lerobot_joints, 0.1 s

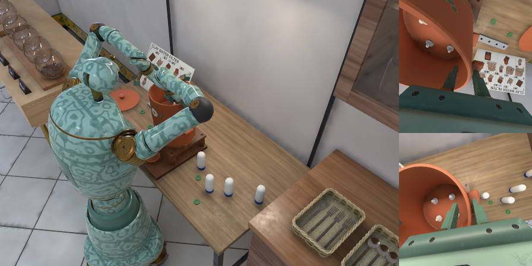R joints 135 30 -101 123 -116 97 64, 444 -88 391, 43 -1 -90, -2 -100 0, 34. L joints 133 34 -99 126 -118 100 -119, 442 109 391, 43 2 -90, -2 100 1, 34. Torso joints 277. Base. Camera -256 -1067 1429, 44 54 -72, 77 -64 -1
{"right_j1.pos": 135.0, "right_j2.pos": 29.6, "right_j3.pos": -101.1, "right_j4.pos": 123.2, "right_j5.pos": -115.8, "right_j6.pos": 97.1, "right_j7.pos": 64.1, "right_grip.pos": 31, "left_j1.pos": 133.5, "left_j2.pos": 33.8, "left_j3.pos": -99.5, "left_j4.pos": 125.7, "left_j5.pos": -118.3, "left_j6.pos": 99.9, "left_j7.pos": -118.5, "left_grip.pos": 31, "t1.pos": 277.2, "forward.pos": 0.0, "left.pos": 0.0, "turn_left.pos": 0.0}

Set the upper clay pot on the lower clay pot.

{"right_j1.pos": 135.6, "right_j2.pos": 29.7, "right_j3.pos": -100.6, "right_j4.pos": 122.6, "right_j5.pos": -115.0, "right_j6.pos": 97.5, "right_j7.pos": 63.1, "right_grip.pos": 31, "left_j1.pos": 134.2, "left_j2.pos": 33.9, "left_j3.pos": -99.0, "left_j4.pos": 125.0, "left_j5.pos": -117.4, "left_j6.pos": 100.3, "left_j7.pos": -119.6, "left_grip.pos": 31, "t1.pos": 276.9, "forward.pos": 0.1, "left.pos": 0.1, "turn_left.pos": 0.0}
